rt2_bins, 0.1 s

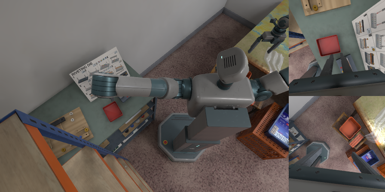R 452 -414 314, 0 0 -100, 0 -100 0, 128. L 128 673 154, -4 7 -100, 87 49 0, 28. Base. Camera -356 376 1253, 42 4 -91, 3 -100 -3

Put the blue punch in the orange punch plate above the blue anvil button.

0 128 128 128 128 128 128 0 113 140 126 127 127 129 198 128 128 128
